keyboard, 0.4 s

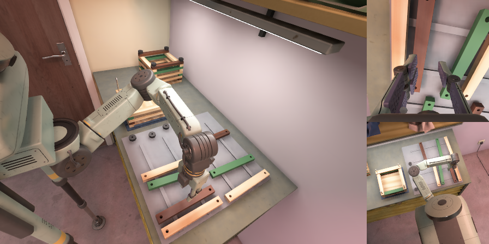R 73 578 262, 0 100 1, -63 -1 78, 37. Base. Camera 674, 7 69 72, 100 -10 0

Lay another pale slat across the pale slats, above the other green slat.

> d15 f18 s56 e8
